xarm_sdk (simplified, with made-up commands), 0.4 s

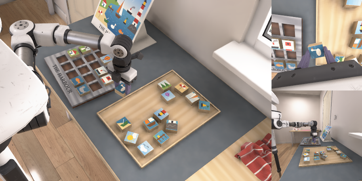R 623 16 83, 0 0 -100, 11 -99 0, 44. Base. Camera 100 -552 982, 47 44 -76, 71 -71 3
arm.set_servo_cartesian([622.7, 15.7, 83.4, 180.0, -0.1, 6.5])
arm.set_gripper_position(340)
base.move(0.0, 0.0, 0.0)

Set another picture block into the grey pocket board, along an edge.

arm.set_servo_cartesian([597.1, 107.8, 88.8, 179.8, -0.1, -32.9])
arm.set_gripper_position(263)
